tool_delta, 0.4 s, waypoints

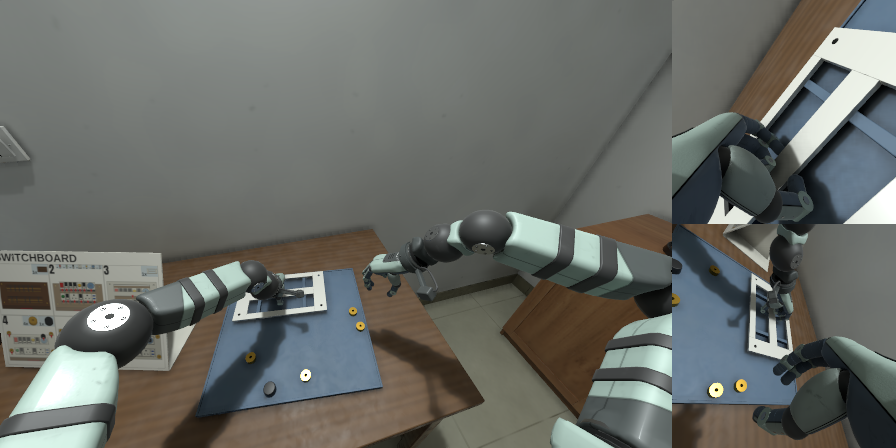R 106 443 345, 0 100 -1, -87 0 49, 35, tips 13 15 104, 20 63 105, 5 63 105, -9 34 56. L -176 617 455, 0 100 1, 13 1 -99, 16, tips 14 -20 91, 14 -59 92, 5 -37 63, -9 -34 56. Base. Camera 1413, 0 59 81, 100 0 0

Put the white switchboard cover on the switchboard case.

R500500500500500500501t500500500i500499500m500500500r500500499 L500500500500500500484t501490496i502512495m500500497r500500497 B500500500
